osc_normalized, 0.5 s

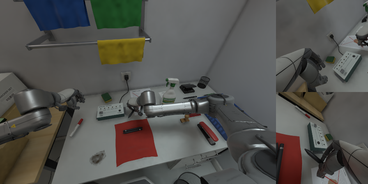R 585 -77 804, 13 -11 -99, 66 75 0, 0, tips 18 39 122, 19 63 124, 7 48 70, -11 45 62. L 573 238 962, 17 -6 -98, -93 33 -18, 26, tips 15 -29 134, 25 -72 135, 7 -72 135, -11 -72 131. Base. Head -11 43. Camera 136 -16 1412, 72 -15 -68, -20 -98 0

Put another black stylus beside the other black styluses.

[-0.371, 0.040, -0.059, -0.002, -0.002, -0.553, 1.00, 0.000, 0.000, 0.000, 0.000, 0.000, 0.000, 0.000, 0.000, 0.000, 0.000, 0.000, 0.000, 0.000, 0.000, 0.000, 0.000, 0.000, 0.000, 0.49, 0.000, 0.000, 0.000, 0.000, 0.000, 0.000, 0.000, 0.000, 0.000, 0.000, 0.000, 0.000, 0.000, 0.000, 0.000, 0.000, 0.000]
